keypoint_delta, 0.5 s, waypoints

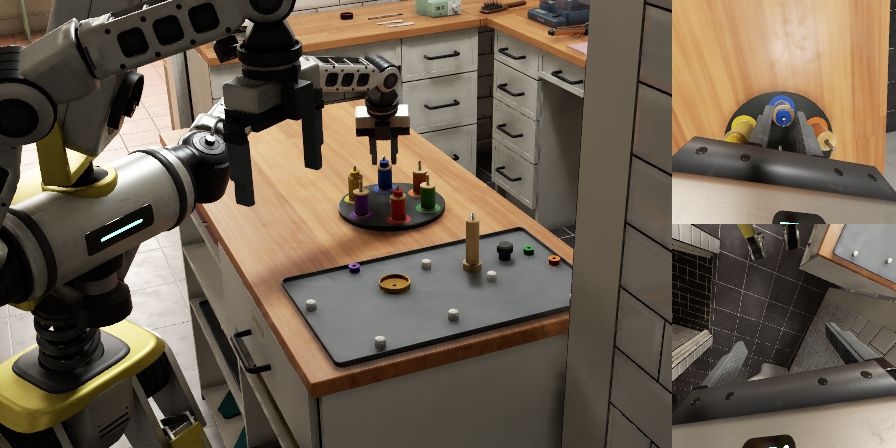R -84 416 1002, 0 100 0, 60 0 80, 110. L 65 763 1908, 1 97 26, 100 0 -5, 30. Base. Camera 848, -2 43 90, 100 5 0

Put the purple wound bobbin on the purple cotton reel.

R500500500 L487458431495503493495503484 B500500500
